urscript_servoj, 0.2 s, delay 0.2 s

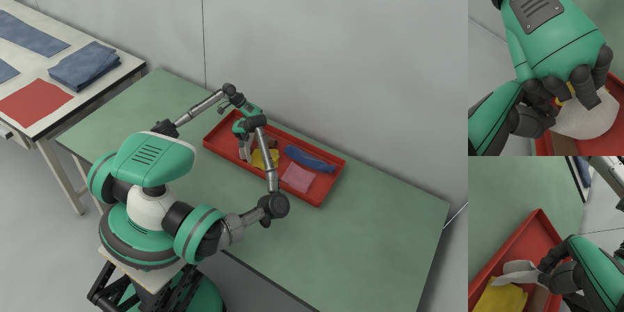R joints 90 26 -49 89 76 -86 -44, 610 -35 136, 37 -10 -93, 0 99 -11, 0, tips 13 38 124, 23 52 125, 7 53 126, -10 43 56, -22 42 51. L joints 99 4 -45 43 83 -81 -61, 693 -35 135, 20 -12 -97, 1 99 -12, 0, tips 17 -38 124, 25 -47 125, 6 -43 123, -10 -43 56, -22 -42 51. Torso joints 126. Base. Camera -328 -590 1274, 55 36 -76, 57 -82 3
servoj([1.5763, 0.4478, -0.8625, 1.5568, 1.3333, -1.4948, -0.7696]) # right
rq_move(255) # right
set_thumb([0.013, 0.038, 0.124]) # right
set_index([0.023, 0.052, 0.125]) # right
set_middle([0.007, 0.053, 0.126]) # right
set_ring([-0.010, 0.043, 0.056]) # right
set_little([-0.022, 0.042, 0.051]) # right
servoj([1.7281, 0.0676, -0.7874, 0.7586, 1.4502, -1.4081, -1.0698]) # left
rq_move(255) # left
set_thumb([0.017, -0.038, 0.124]) # left
set_index([0.025, -0.047, 0.125]) # left
set_middle([0.006, -0.043, 0.123]) # left
set_ring([-0.010, -0.043, 0.056]) # left
set_little([-0.022, -0.042, 0.051]) # left
set_torso([0.126])
set_base([0.000, 0.000, 0.0000])

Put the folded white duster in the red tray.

servoj([1.5984, 0.3772, -0.9159, 1.5125, 1.2876, -1.5086, -0.7423]) # right
set_thumb([0.021, 0.076, 0.103]) # right
set_index([0.019, 0.033, 0.116]) # right
set_middle([0.004, 0.034, 0.114]) # right
set_ring([-0.011, 0.044, 0.055]) # right
set_little([-0.021, 0.041, 0.052]) # right
servoj([1.6657, 0.1298, -0.7475, 0.8132, 1.4825, -1.4150, -1.0912]) # left
set_thumb([0.020, -0.076, 0.103]) # left
set_index([0.016, -0.029, 0.115]) # left
set_middle([0.004, -0.030, 0.113]) # left
set_ring([-0.010, -0.044, 0.056]) # left
set_little([-0.021, -0.042, 0.051]) # left
set_base([0.000, 0.000, -0.0003])
